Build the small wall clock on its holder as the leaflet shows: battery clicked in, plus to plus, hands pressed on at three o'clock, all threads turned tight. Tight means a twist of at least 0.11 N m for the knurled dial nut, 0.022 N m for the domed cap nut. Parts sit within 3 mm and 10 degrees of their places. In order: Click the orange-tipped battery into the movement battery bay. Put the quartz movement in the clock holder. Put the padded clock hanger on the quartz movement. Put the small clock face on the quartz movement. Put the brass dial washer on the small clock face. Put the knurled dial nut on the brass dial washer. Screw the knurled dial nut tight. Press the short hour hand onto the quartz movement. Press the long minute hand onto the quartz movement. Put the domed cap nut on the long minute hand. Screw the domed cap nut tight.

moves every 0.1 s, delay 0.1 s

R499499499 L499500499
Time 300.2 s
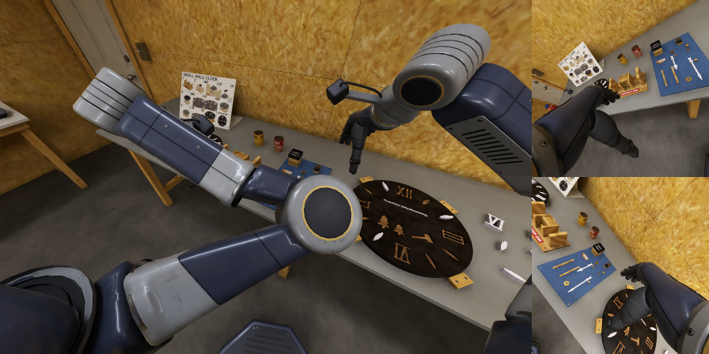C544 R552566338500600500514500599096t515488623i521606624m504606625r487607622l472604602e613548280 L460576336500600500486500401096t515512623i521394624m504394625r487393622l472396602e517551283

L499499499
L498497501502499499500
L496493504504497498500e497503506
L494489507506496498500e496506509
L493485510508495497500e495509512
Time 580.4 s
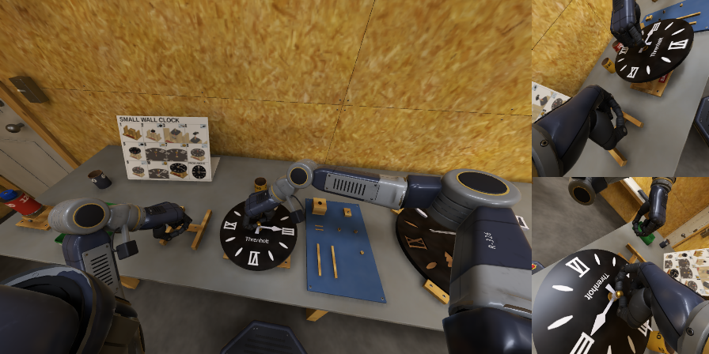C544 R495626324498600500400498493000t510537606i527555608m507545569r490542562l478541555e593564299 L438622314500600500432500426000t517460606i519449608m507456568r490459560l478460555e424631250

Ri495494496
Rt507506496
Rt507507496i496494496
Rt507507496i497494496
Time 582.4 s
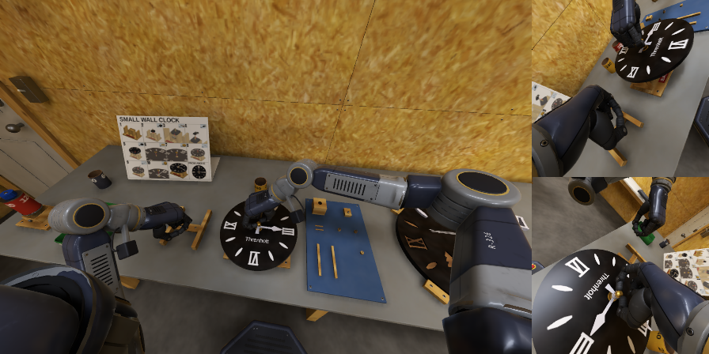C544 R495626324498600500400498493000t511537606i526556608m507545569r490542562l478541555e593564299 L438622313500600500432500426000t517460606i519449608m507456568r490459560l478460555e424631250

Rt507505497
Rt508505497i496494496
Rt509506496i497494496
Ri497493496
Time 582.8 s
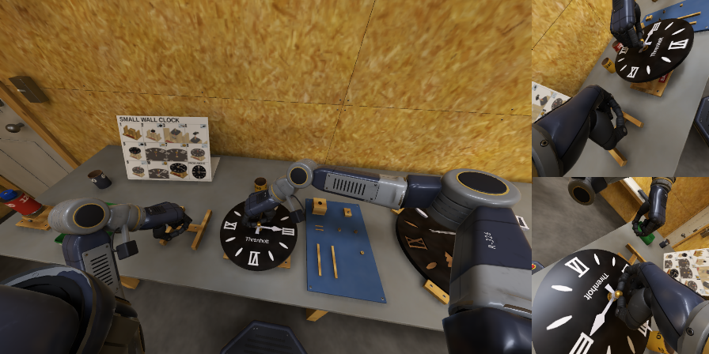C544 R495626324498600500400498493001t514535607i522557608m507545569r490542562l478541555e593564299 L438622313500600500432500426000t517460606i519449608m507456568r490459560l478460555e424631250

Rt506508496
Rt502500499i498500499
Rt501499499i499503499
Rt501498499i499505499
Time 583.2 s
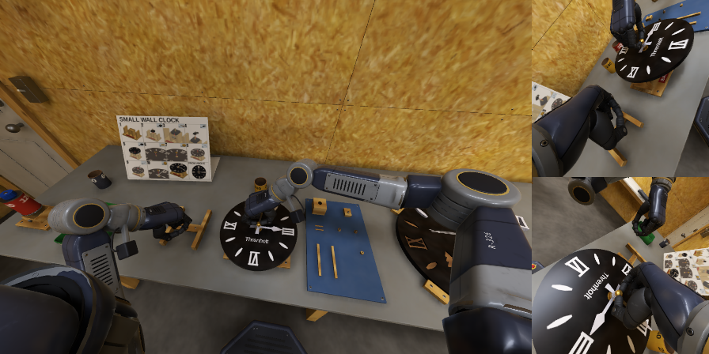C544 R495627324498600500400498493002t519534606i518558608m507545569r490542562l478541555e593564299 L438622313500600500432500426000t517460606i519449608m507456568r490459560l478460555e424631250

Rt499498500i501504500
Rt495499500i505502500
Rt491501500i509499500
Rt490502500i509496500
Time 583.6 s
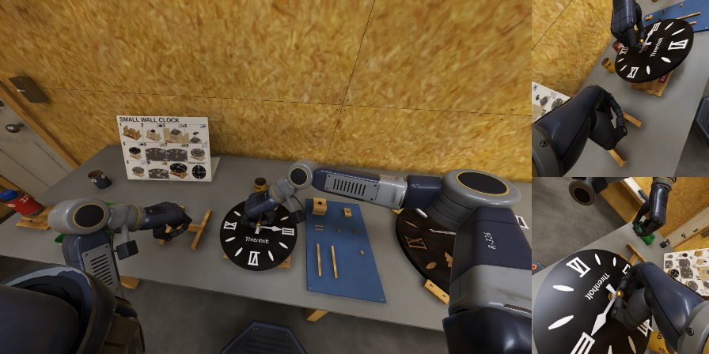C544 R495627324498600500400498493007t516532606i521562607m507545569r490542562l478541555e593564299 L438622313500600500432500426000t517460606i519449608m507456568r490459560l478460555e424631250

Rt493503500i505495500
Rt499505499i500494499
Rt504508498i496492497
Rt506509498i495491497
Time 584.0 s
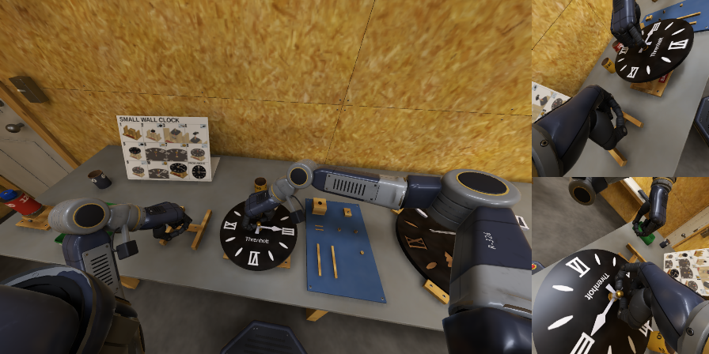C544 R495627324498600500400498493000t509536605i527556607m507545569r490542562l478541555e593564299 L438622314500600500432500426000t517460606i519449608m507456568r490459560l478460555e424631250

Rt506505499i496494498
Ri496494497
Rt507505497i496494496
Rt507506497i496494496
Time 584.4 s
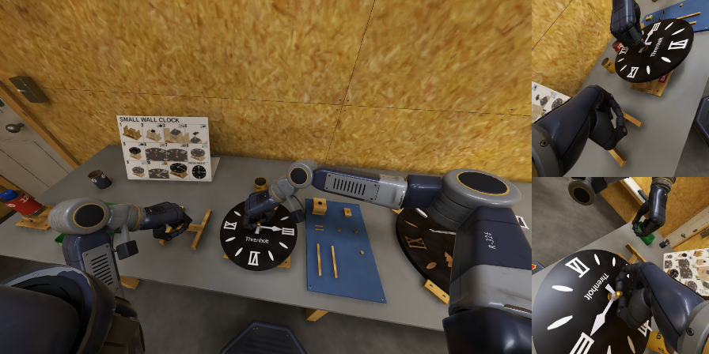C544 R495626324498600500400498493000t511536607i526556608m507545569r490542562l478541555e593564299 L438622314500600500432500426000t517460606i519449608m507456568r490459560l478460555e424631250

Rt507506496i495494496
Rt507507496
Rt507507496
Ri499493496
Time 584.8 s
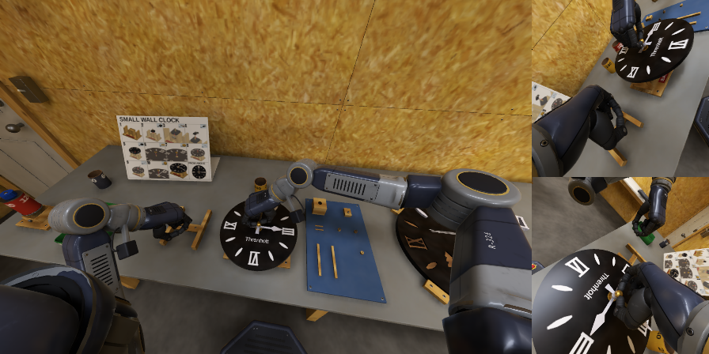C544 R495626324498600500400498493001t516535606i521557608m507545569r490542562l478541555e593564299 L438622313500600500432500426000t517460606i519449608m507456568r490459560l478460555e424631250

hold
Rt502499499i498502499
Rt502498499i499505499
Rt501498499
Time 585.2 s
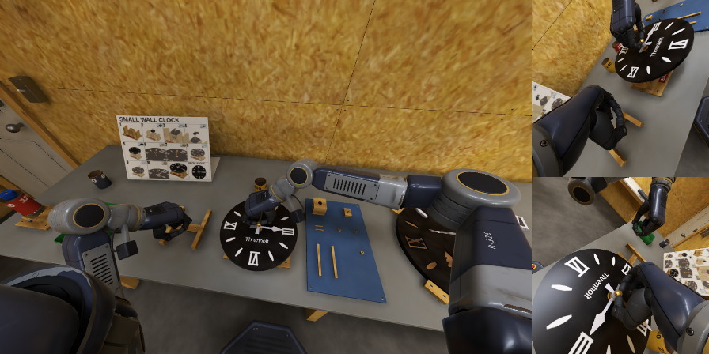C544 R495627324498600500400498493003t519534606i519558607m507545569r490542562l478541555e593564299 L438622313500600500432500426000t517460606i519449608m507456568r490459560l478460555e424631250

Rt497499500i503503500
Rt492500500i507500500
Rt490502500i510497500
Rt491503500i507496500
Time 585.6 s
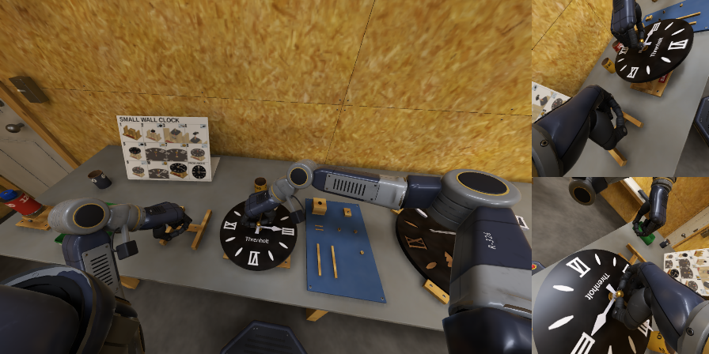C544 R495627324498600500400498493006t514532606i523562607m507545569r490542562l478541555e593564299 L438622314500600500432500426000t517460606i519449608m507456568r490459560l478460555e424631250

Rt496504500i502495500
Rt502507499i497492498
Rt506509498i495491497
Rt507506498
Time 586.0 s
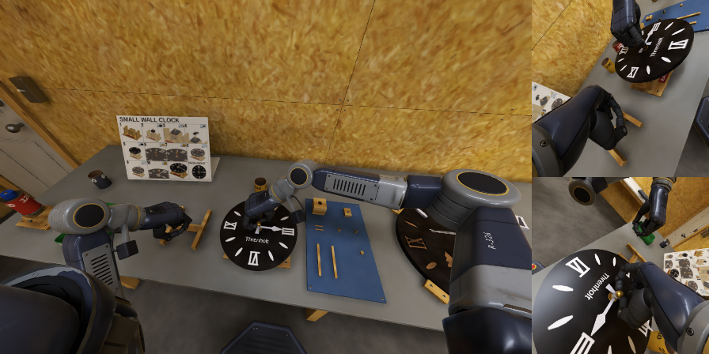C544 R495627324498600500400498493000t509537606i527555607m507545569r490542562l478541555e593564299 L438622314500600500432500426000t517460606i519449608m507456568r490459560l478460555e424631250

Ri496494497
Rt507505497
Rt507505497i496494496
Rt507505497i495494496
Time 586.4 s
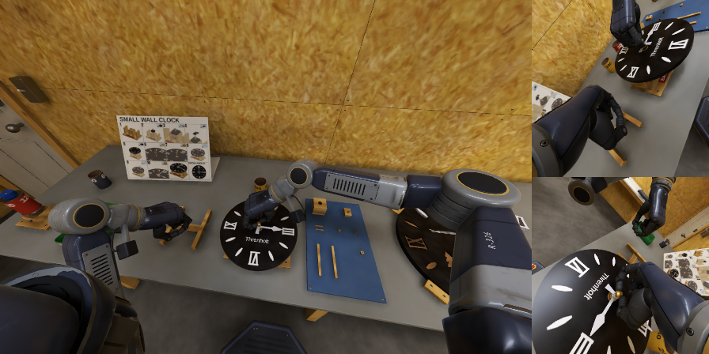C544 R495627324498600500400498493000t511537606i526556608m507545569r490542562l478541555e593564299 L438622313500600500432500426000t517460606i519449608m507456568r490459560l478460555e424631250

Rt508506496
Rt508506496i496494496
Rt508507496
Ri499493496
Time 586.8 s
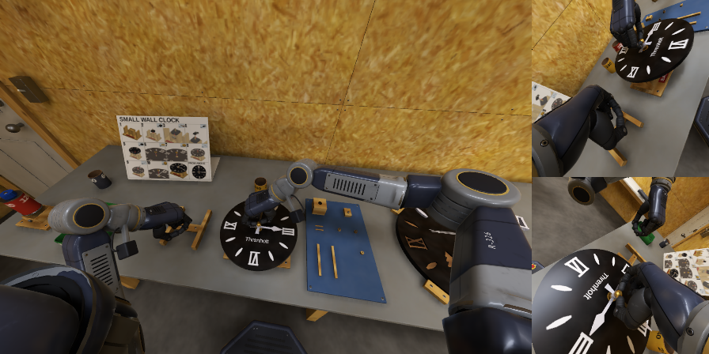C544 R495626324498600500400498493002t516534607i521557608m507545569r490542562l478541555e593564299 L438622313500600500432500426000t517460606i519449608m507456568r490459560l478460555e424631250

Rt502500499i498501499
Rt501499499i498504499
Rt501498500i499505500
Rt499498499i502504500
